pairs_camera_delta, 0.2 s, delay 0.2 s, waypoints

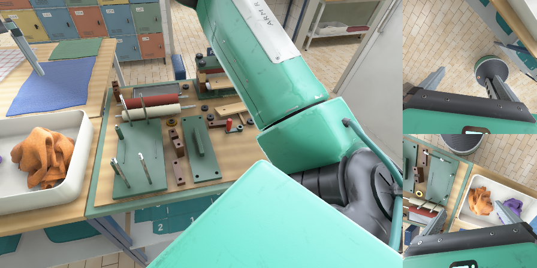R -358 -95 349, 0 68 73, -72 51 -47, 110. L -596 241 97, 0 68 73, 72 -51 47, 110. Base. Head -44 47. Camera 536, 0 -68 -73

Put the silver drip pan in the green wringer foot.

R: position x=+9 y=-9 z=+26 rotation rx=-0.5 ry=+5.0 rz=+4.9 grip=-9 | L: position x=+0 y=+1 z=+0 rotation rx=+0.0 ry=-0.1 rz=+0.1 | base forward=+0 left=+0 turn_left=+0.0
